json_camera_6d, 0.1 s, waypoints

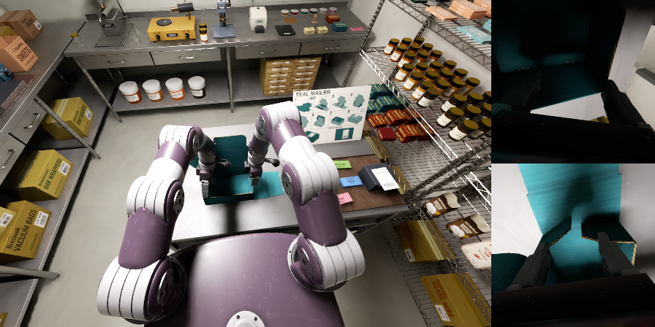R 35 61 943, -6 54 84, 12 84 -53, 68. L -175 112 917, -9 82 57, -4 57 -82, 87. Base. Head -8 56. Camera 897, 0 -56 -83
{"right": {"position": [0.035, 0.061, 0.943], "rotation": [0.991, -0.068, 0.114, 0.119, 0.838, -0.532], "gripper": 0.068}, "left": {"position": [-0.175, 0.112, 0.917], "rotation": [0.995, 0.094, 0.020, -0.037, 0.567, -0.823], "gripper": 0.087}, "base": [0.000, 0.000, 0.000], "head": [-0.141, 0.978]}

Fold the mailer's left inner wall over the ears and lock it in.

{"right": {"position": [0.036, 0.069, 0.949], "rotation": [0.992, -0.069, 0.107, 0.116, 0.830, -0.545], "gripper": 0.068}, "left": {"position": [-0.181, 0.116, 0.924], "rotation": [0.995, 0.001, 0.099, 0.081, 0.579, -0.811], "gripper": 0.086}, "base": [0.000, 0.000, -0.001], "head": [-0.131, 0.971]}
